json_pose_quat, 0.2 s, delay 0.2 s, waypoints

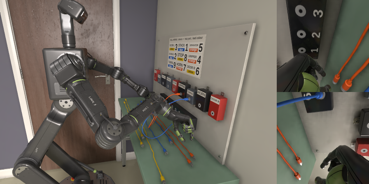R 544 -359 99, 5 -71 -70, 100 -1 8, 11, tips 15 28 124, 15 66 125, 7 43 74, -10 40 66, -21 39 60. L 581 250 44, 8 71 -70, -100 2 -10, 12, tips 15 -28 124, 16 -65 126, 6 -43 74, -10 -40 66, -21 -39 59. Base. Camera 176 -890 497, 23 93 -29, 97 -24 2
{"right": {"position": [0.544, -0.359, 0.099], "rotation": [0.296, 0.666, 0.638, -0.247], "gripper": 0.011, "thumb": [0.015, 0.028, 0.124], "index": [0.015, 0.066, 0.125], "middle": [0.007, 0.043, 0.074], "ring": [-0.010, 0.040, 0.066], "little": [-0.021, 0.039, 0.060]}, "left": {"position": [0.581, 0.250, 0.044], "rotation": [0.305, -0.659, 0.644, 0.238], "gripper": 0.012, "thumb": [0.015, -0.028, 0.124], "index": [0.016, -0.065, 0.126], "middle": [0.006, -0.043, 0.074], "ring": [-0.010, -0.040, 0.066], "little": [-0.021, -0.039, 0.059]}, "base": [0.000, 0.000, 0.000]}

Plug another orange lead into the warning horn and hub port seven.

{"right": {"position": [0.575, -0.363, 0.044], "rotation": [0.299, 0.664, 0.641, -0.244], "gripper": 0.012, "thumb": [0.015, 0.029, 0.124], "index": [0.016, 0.066, 0.126], "middle": [0.006, 0.043, 0.074], "ring": [-0.010, 0.040, 0.065]}, "left": {"position": [0.580, 0.251, 0.045], "gripper": 0.011, "thumb": [0.016, -0.027, 0.124]}}
